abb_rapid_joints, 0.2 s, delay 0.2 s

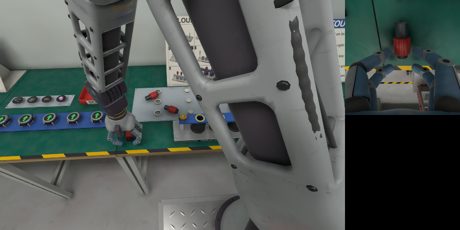R joints -46 32 121 0 27 135, 613 334 30, 0 1 -100, 0 -100 -1, 38, tips 19 -27 146, 18 27 146, -18 26 146, -18 -27 147. Torso joints 384. Base. Head -4 51. Camera 298 185 546, 63 -4 -78, -7 -100 0
MoveAbsJ [-46.0,31.8,121.4,0.4,26.6,135.4], vmax, fine, tool0;
g_MoveTo 38.0;
Set_thumb [18.8,-27.4,146.4];
Set_index [18.4,26.6,146.5];
Set_middle [-18.4,26.4,146.5];
Set_ring [-18.4,-27.0,146.8];
Set_torso [384.1];
Set_base [0.0,0.0,0.0];
Set_head [-3.8,50.8];

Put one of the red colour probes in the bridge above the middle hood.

MoveAbsJ [-46.0,33.3,121.5,0.4,24.9,135.4], vmax, fine, tool0;
g_MoveTo 38.6;
Set_thumb [18.7,-28.1,146.1];
Set_index [18.4,27.4,146.3];
Set_middle [-18.4,26.7,146.6];
Set_ring [-18.4,-26.6,146.8];
